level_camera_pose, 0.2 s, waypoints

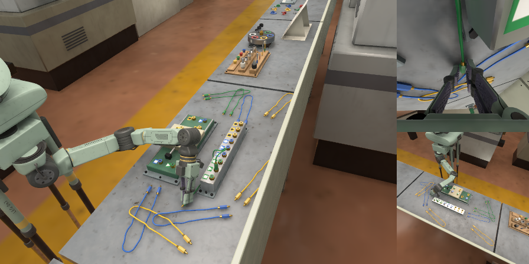R -131 869 660, -14 83 -54, 75 -27 -61, 14. Base. Camera 893, -6 63 77, 100 9 0
R467717415486583446575473439014 B500500500

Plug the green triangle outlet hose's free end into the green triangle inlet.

R467711415486583446574472438000
